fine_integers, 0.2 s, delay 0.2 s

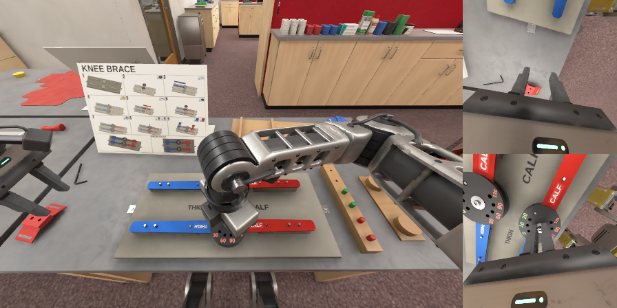R 246 7 71, 0 0 -100, -79 -61 0, 8. L 260 350 152, 0 0 -100, -100 -1 0, 40. Base. Head 0 47. Camera 120 0 427, 68 0 -73, 0 -100 0
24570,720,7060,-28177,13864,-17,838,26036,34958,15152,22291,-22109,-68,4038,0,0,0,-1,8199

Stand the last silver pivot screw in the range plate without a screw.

24570,720,6960,-28177,13864,-17,2638,26037,34944,15120,22288,-22108,-72,4037,-3,1,-1,-3,8195
